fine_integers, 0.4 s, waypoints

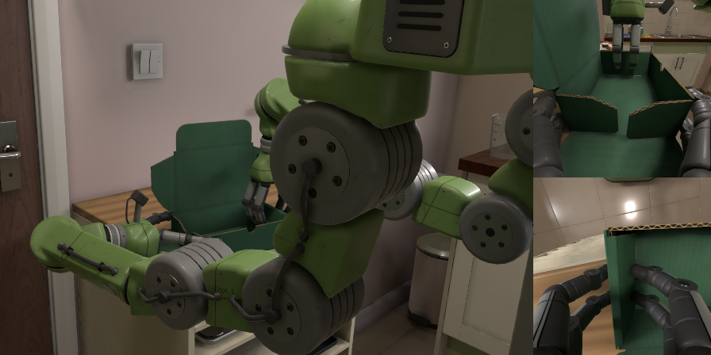R 581 -86 904, 0 2 -100, 1 100 2, 18, tips 19 -17 145, 18 16 145, -18 17 145, -18 -17 145. L 580 96 905, 5 -98 -17, -100 -5 0, 126, tips 18 79 143, 18 -78 144, -18 -79 144, -18 78 144. Base. Camera -285 562 1327, 77 -57 -29, -58 -81 5
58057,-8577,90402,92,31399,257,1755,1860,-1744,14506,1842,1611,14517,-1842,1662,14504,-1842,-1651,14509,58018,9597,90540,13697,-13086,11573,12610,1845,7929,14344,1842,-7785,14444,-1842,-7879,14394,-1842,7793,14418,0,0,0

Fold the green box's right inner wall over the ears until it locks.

58120,-8794,90504,81,31426,131,131,1860,-684,14098,1842,-88,13795,-1842,-136,13786,-1842,58,13797,58049,9488,90543,13747,-13092,11564,12610,1848,7913,14389,1842,-7857,14458,-1842,-7873,14390,-1842,7814,14406,-8,1,1
